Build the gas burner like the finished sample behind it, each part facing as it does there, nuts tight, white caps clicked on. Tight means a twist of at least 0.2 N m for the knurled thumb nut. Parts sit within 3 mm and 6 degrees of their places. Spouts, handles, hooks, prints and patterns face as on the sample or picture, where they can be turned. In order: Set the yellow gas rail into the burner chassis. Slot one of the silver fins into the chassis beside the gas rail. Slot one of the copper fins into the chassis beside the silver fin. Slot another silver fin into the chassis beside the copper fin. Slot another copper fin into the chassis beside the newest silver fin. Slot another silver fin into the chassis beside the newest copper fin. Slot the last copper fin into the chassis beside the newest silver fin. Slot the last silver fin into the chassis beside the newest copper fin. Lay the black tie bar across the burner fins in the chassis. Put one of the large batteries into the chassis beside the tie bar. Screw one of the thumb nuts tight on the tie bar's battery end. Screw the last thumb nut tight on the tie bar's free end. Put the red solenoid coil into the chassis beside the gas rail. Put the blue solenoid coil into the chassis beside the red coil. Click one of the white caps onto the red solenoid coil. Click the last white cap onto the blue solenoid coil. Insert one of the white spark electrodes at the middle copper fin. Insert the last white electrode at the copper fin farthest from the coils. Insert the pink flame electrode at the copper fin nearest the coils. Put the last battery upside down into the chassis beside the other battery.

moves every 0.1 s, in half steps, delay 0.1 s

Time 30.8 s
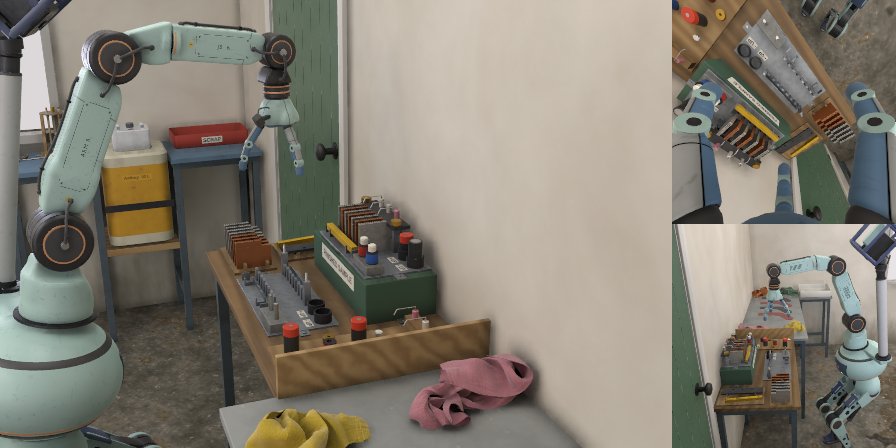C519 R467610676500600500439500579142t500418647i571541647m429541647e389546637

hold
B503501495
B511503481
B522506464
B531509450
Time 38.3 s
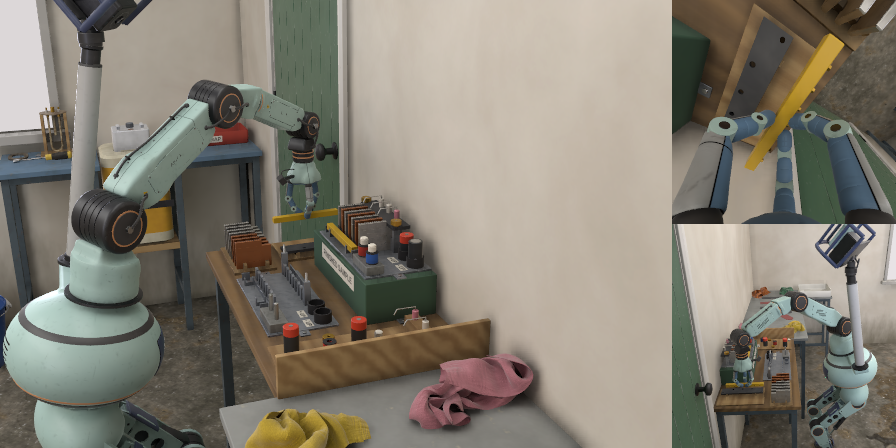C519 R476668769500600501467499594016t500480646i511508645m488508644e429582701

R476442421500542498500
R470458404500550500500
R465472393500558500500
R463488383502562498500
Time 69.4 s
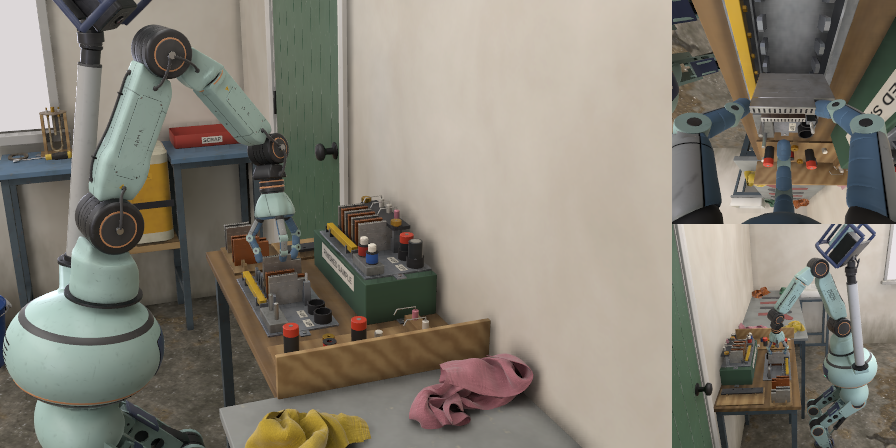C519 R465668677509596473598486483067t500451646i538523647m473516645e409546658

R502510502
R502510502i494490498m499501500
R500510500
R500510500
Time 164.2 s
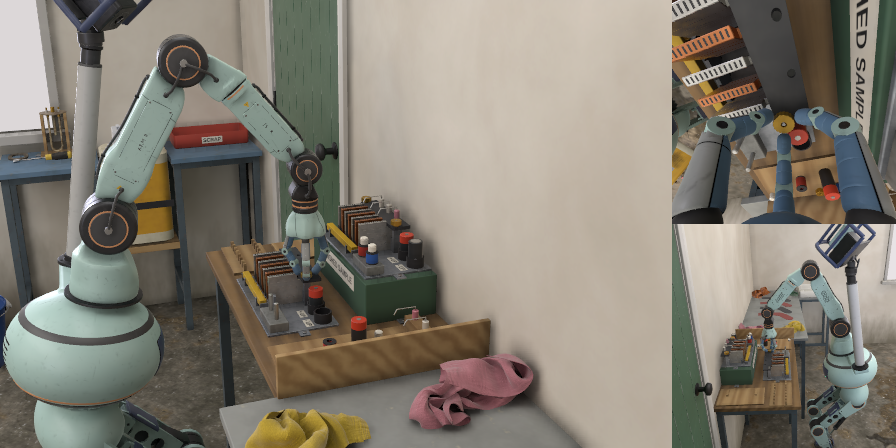C519 R481673668500600501593500463029t500477647i520512646m481511647e421550653

R500500500500384500500
R500500500502386500500
R500500500502386500500
R500500500500388500500m499500500
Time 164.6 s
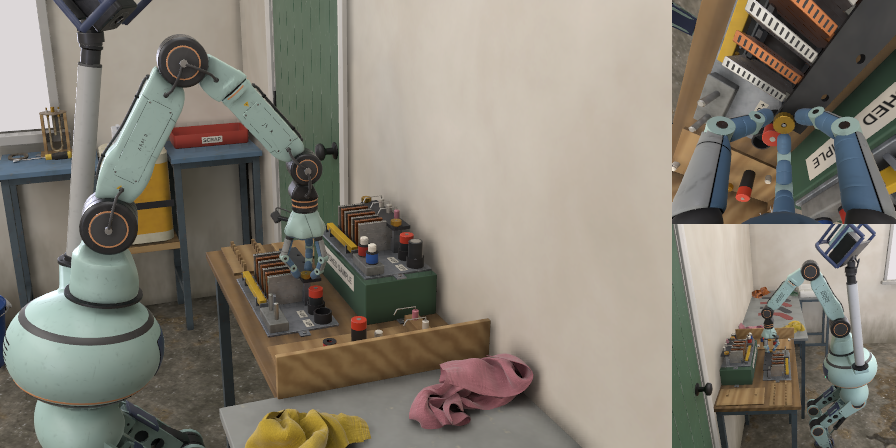C519 R481673668500600501587500549029t500477647i520512646m481511647e421550653

R500500500500386500500
R500500500500386500500
R500500500500386500500
R500500500500386500500
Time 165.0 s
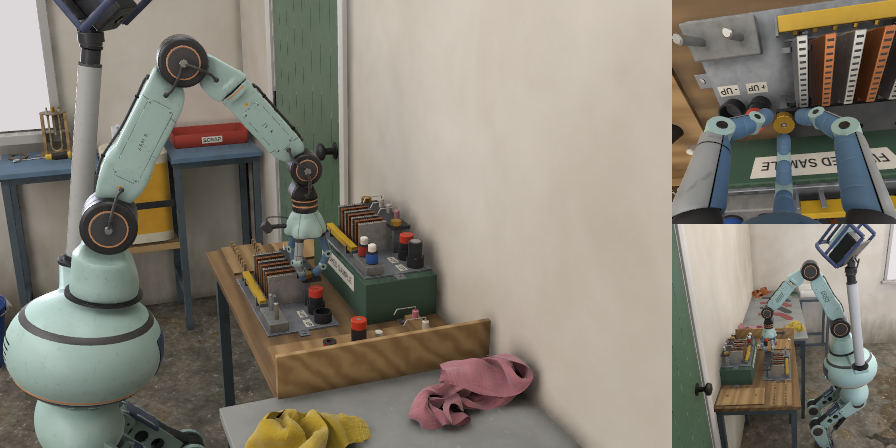C519 R481673668500600500519500598030t500477647i520512646m480511647e421550653

R500500500500386500500
R500500500502384500500
R500502500502384500500
R500502500500392498500
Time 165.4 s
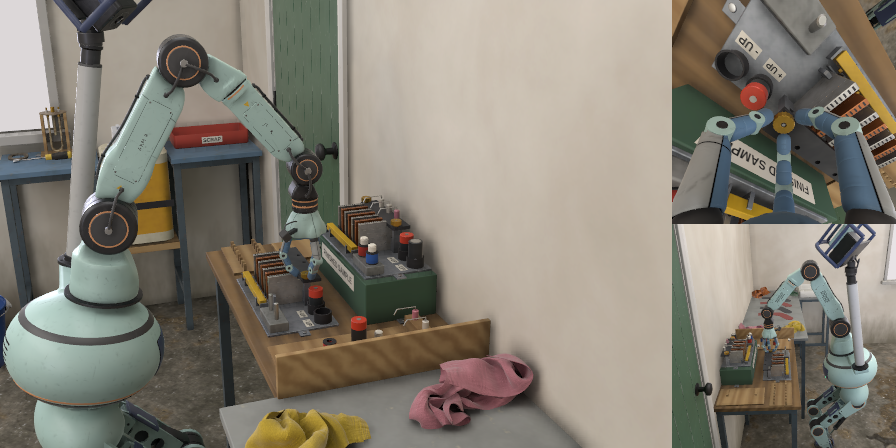C519 R481673668500600500437499578030t500477647i520512646m480511647e421550653

R500502500500434500500
R500502500500478500500
hold
hold
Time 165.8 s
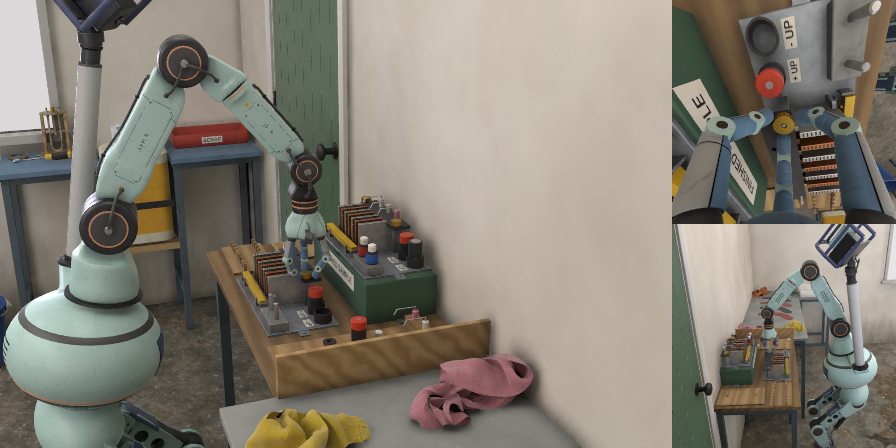C519 R481674668500600500407500537030t500477647i520512646m480511647e421550654

R500498500500504500500t500505500i497498501m505498500
R500498500500506500500
R500498500500508500500t500506500i496497500m505497500
R498498500500514500500t500501500i495497500m501499500
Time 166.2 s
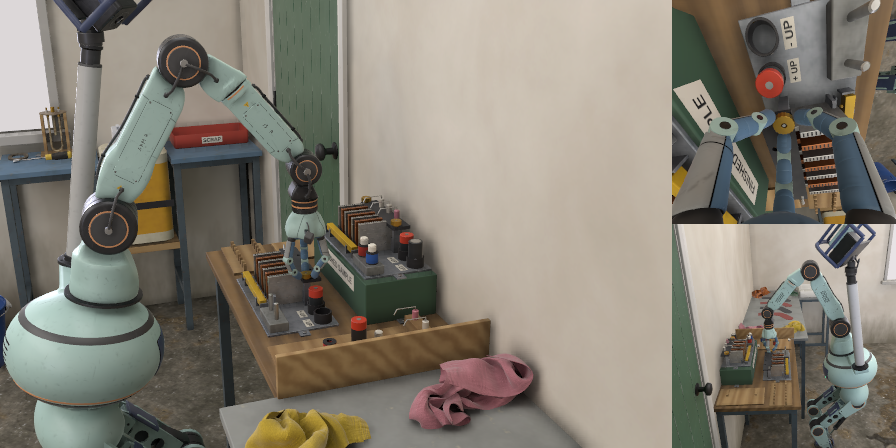C519 R481674668500600500408500538024t500481647i518511647m483510647e421550653

R498498500500530500500i497498499
R500500500500546500500t500506497i494497497m507496497
R500500500500570500500t500511495i490495494m512493494
R500500500500590500500
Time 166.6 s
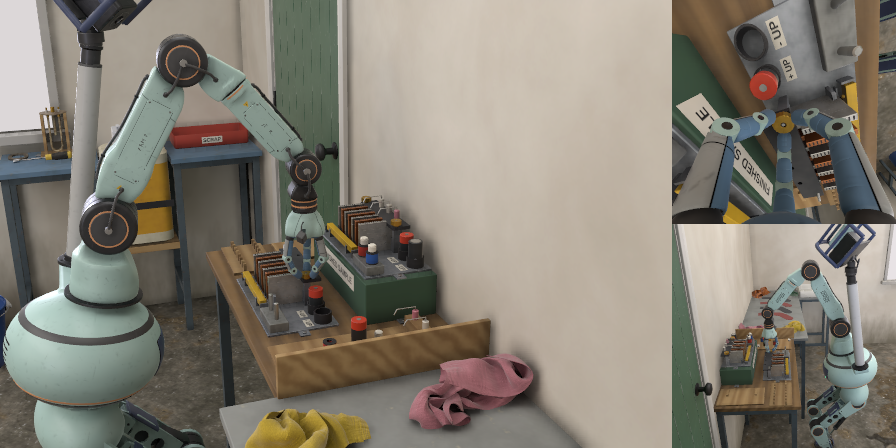C519 R481673668500600500418500557022t500481647i516509647m484510647e420550653

R500498500500596500500i490495495m511492494
R498498500500596500500t500511495i489494494m512491493
R498498500500598500500t500512495i487494494m513490493
R500498500500598502500i487493493m514490492
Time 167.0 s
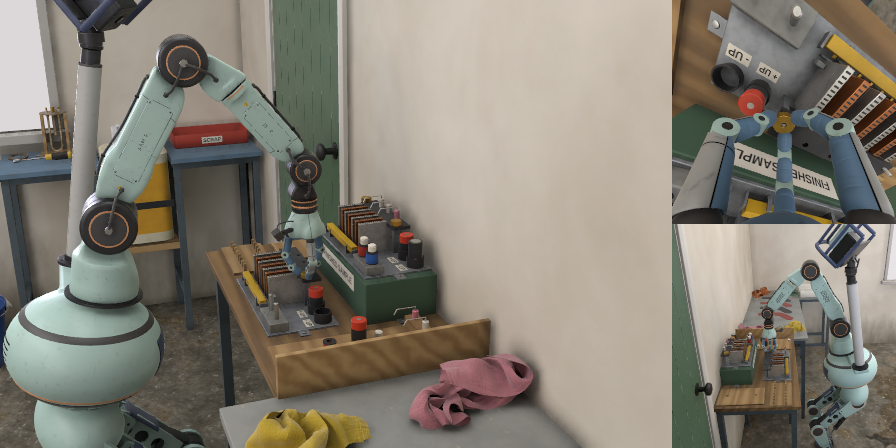C519 R481673668501600500476500597020t500482647i515509646m484510647e420550653

R500498500500598502500
R498498500500598500500
R498498500500598500500
R498500500500598500500
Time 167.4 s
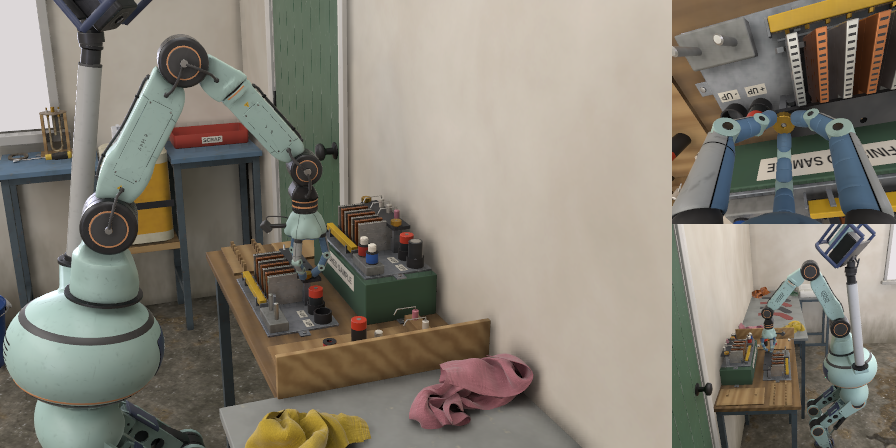C519 R481674668500600501548499588019t500482647i515509646m484509647e421550653

R498500500500598500500
R498498500500600502500
R500498500500600502500
R500500500500598500500
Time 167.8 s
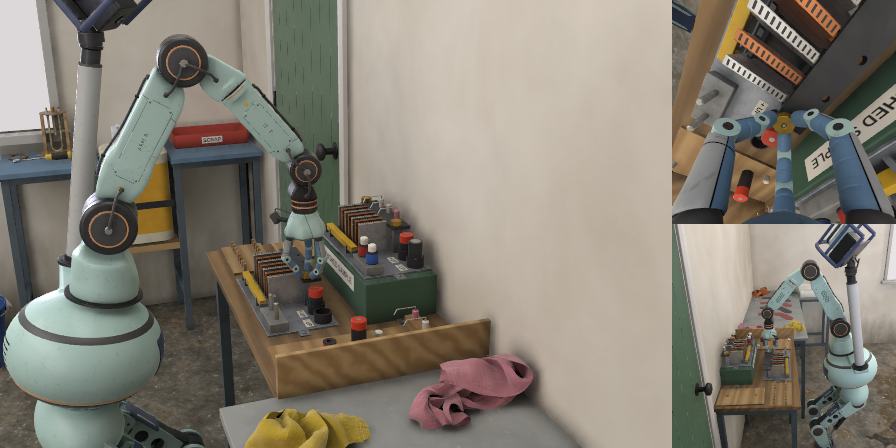C519 R481674668500600501595500532019t500483647i515509646m484510647e421550653

R498498500500598500500
R498498500500592500500
R500500500500558500500
R500498500500520500500t500510495i489494494m511490493
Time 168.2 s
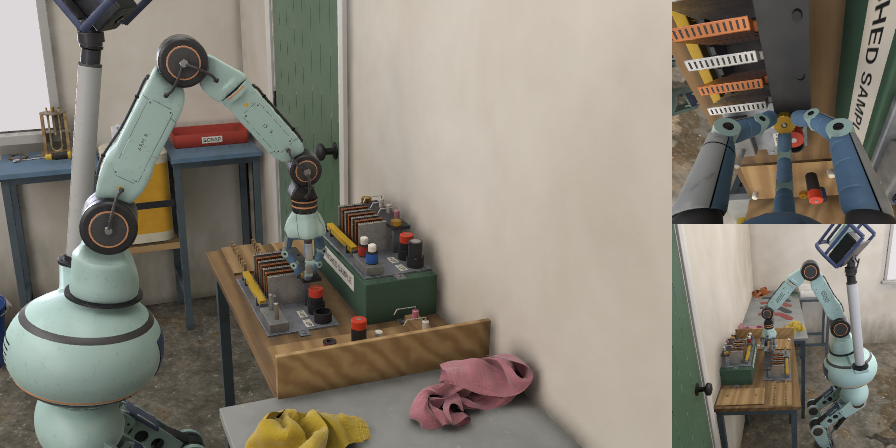C519 R481674668500600501592500461019t500483647i516509646m485510647e421550653

Rt500508497i491495496m509491495
hold
Rt500509496
hold
R498500500500504500500t500513494i485492492m515489491
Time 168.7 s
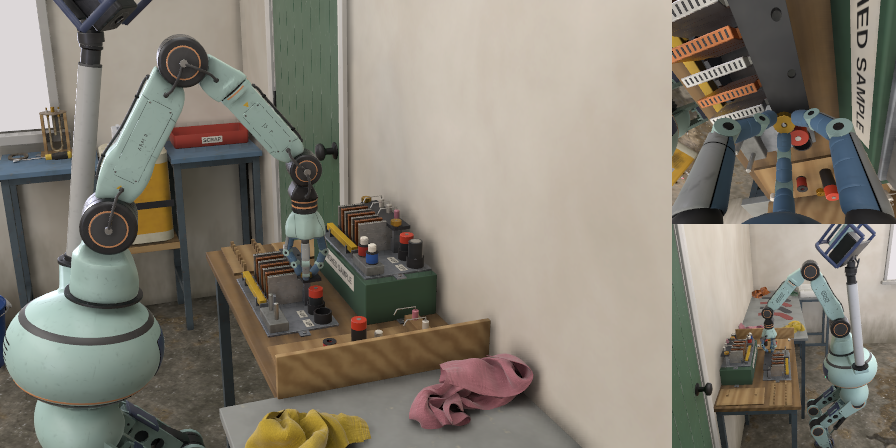C519 R481674668500600501588500453020t500482647i516509647m484509647e421550653

R500500500500512500500t500518490i479488487m521485486
R500498500500522500500
R500498502500534500500i479488487
R500498502500542500500
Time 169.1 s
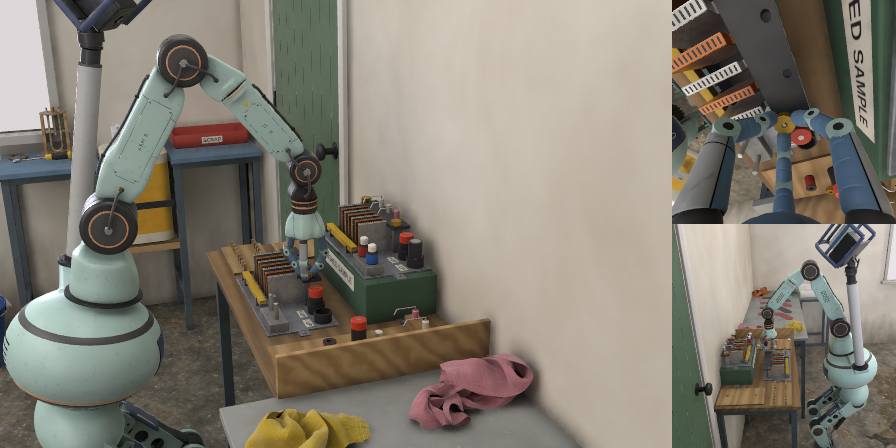C519 R481674668500600501582500442019t500483646i516509646m485509646e421550653

R500498500500544500500
R500498500500544500500t500518490i477487486m522485485
R500498500500544500500t500517491i479488487m521486486
R500498500500544500500
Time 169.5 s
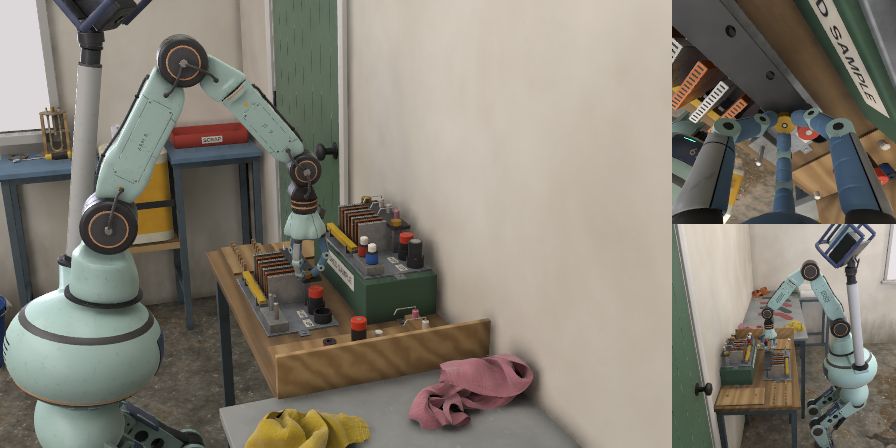C519 R481674668500600501558501419018t500483646i516509646m485509646e421550653

R500498500500544500500
R500498500500544500500
R500498500500544500500t500519490i476488485
R500498500500544500500t500521489i473487483m523483483
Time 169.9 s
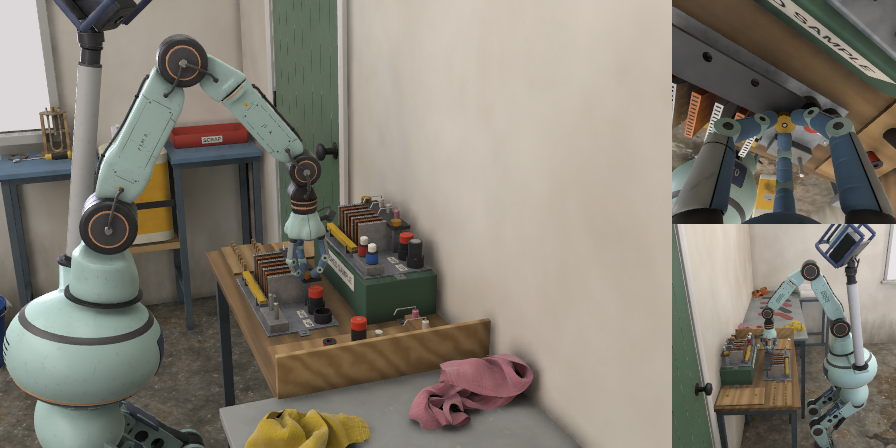C519 R481674668500600501528501404018t500483646i516508646m486509646e420550653

R502498500500544500500t500523487i471486480m525481480
R502498500500544500500t500524486i469485479m526481479
R502498500500544500500i469486479
R502498500500534500500
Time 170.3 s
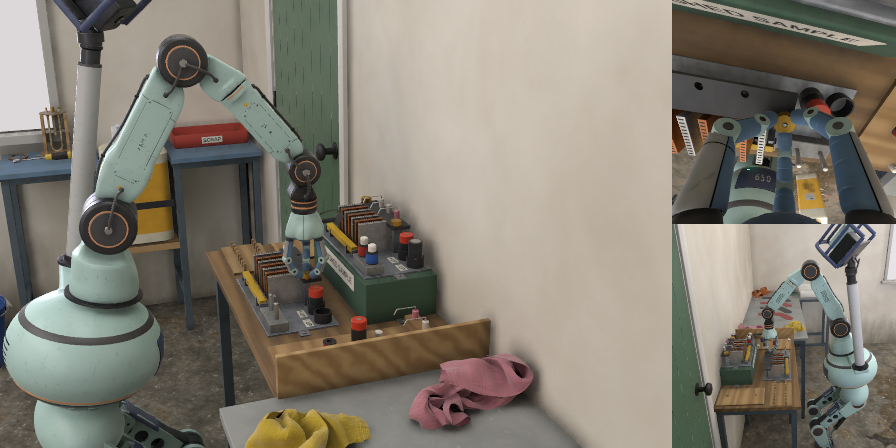C519 R481674668500600501495501400018t500483646i517507646m487509646e421550653

hold
R502498500500504500500
Ri468487479m525480480
hold
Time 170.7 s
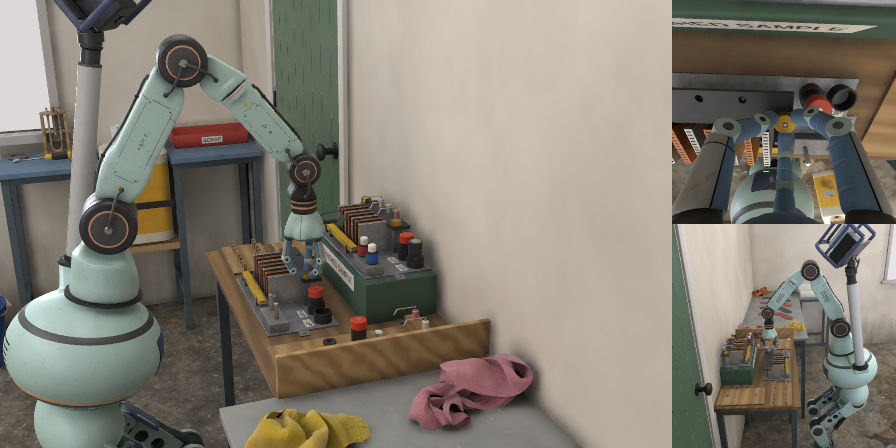C519 R481674668500600501484501401018t500483646i517507646m487509646e421550653

hold
hold
hold
hold
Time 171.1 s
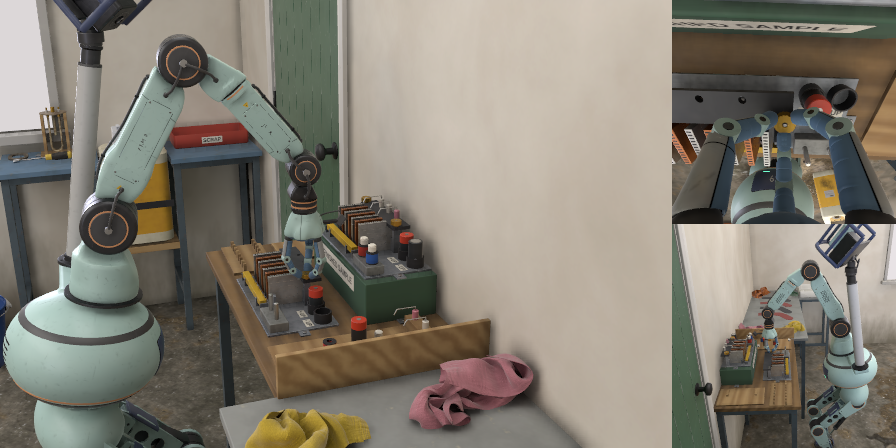C519 R481674668500600501484501401018t500483646i516508646m486508646e421550653

hold
hold
hold
hold
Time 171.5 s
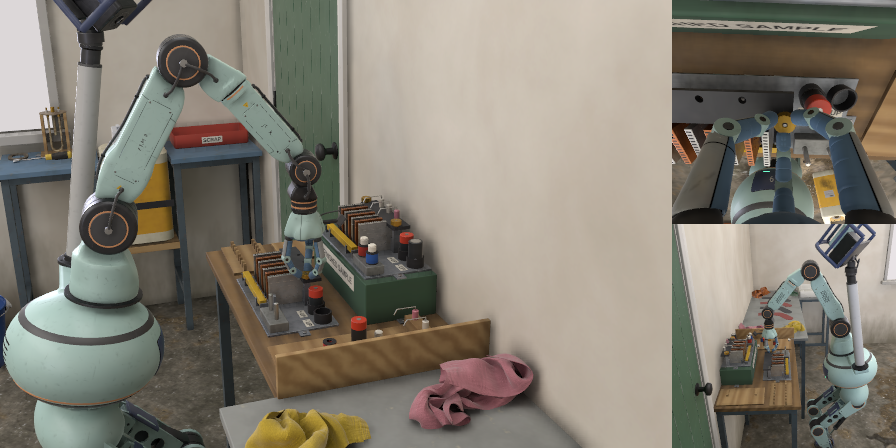C519 R481674668500600501484501401018t500483646i516508646m486507646e421550653

hold
Ri468487478m526483481
R502498500500502500500
R502498500500506500500
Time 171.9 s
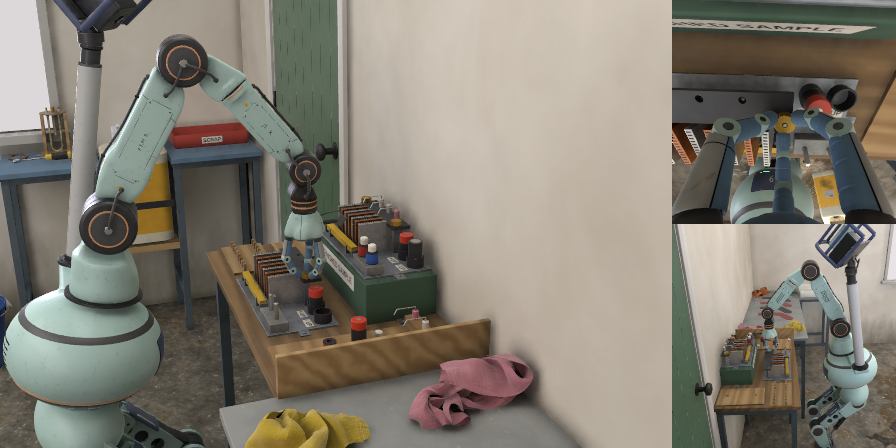C519 R481674668500600501484501401018t500484646i516509646m486507646e421550653

R500498498500512500500
R500498498500518500500
R502498500500522500500
R502498498500524500500
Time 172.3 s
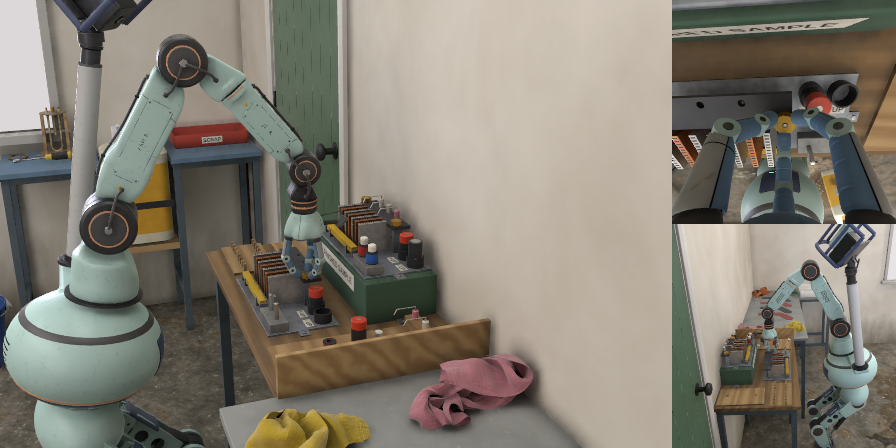C519 R481674668500600501474501403018t500484646i516508646m486508646e420550653

R502498498500524500500
R502498498500524500500
R502498498500522500500
R502498498498516500500
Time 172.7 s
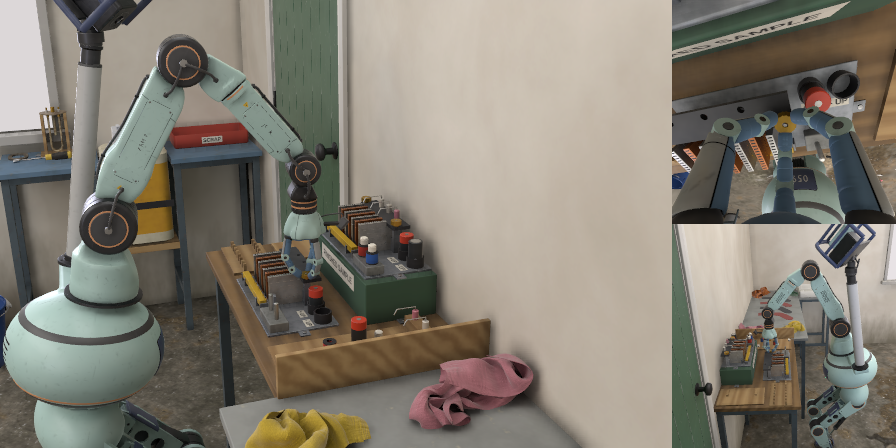C519 R481674668500600501458501409018t500483646i517507646m487510646e420550653

R502498498498512500500
R502498498500510500500t501524486i466490478m523479481
R500498498500510500500
R500498498500508500500
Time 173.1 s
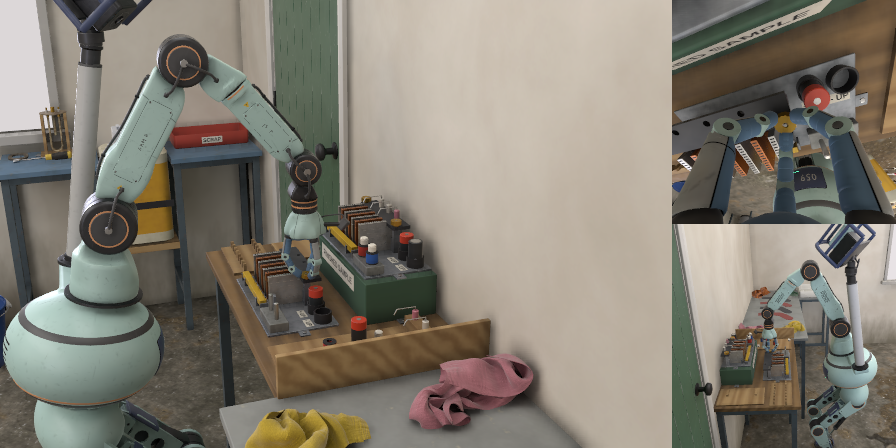C519 R481674668500600501451501413018t500483646i517506646m487510646e421550654

R500498498500506500500t501524486i465491478m523478481
hold
hold
R500498498t501524486i465493478m523477481
hold
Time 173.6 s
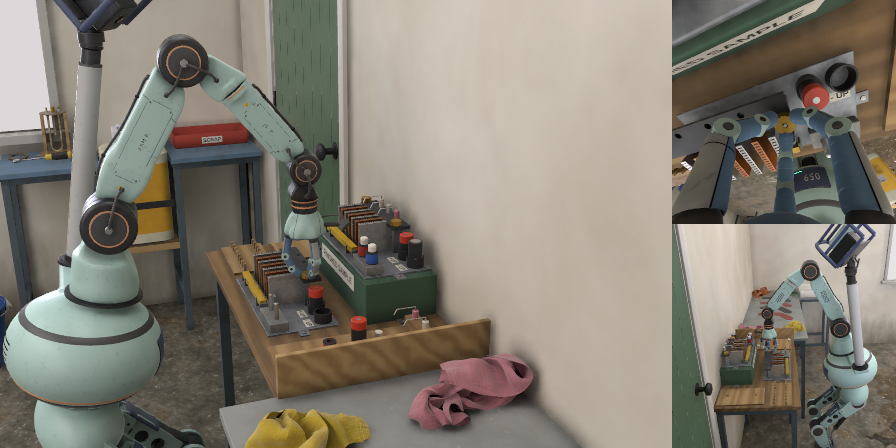C519 R481674668500600500449501414018t500484646i517506646m487510646e421550653

R500498498500502500500t501524486m523476480
hold
Rt501524486i466494478m524476479
Rt501524486
Rt501524486
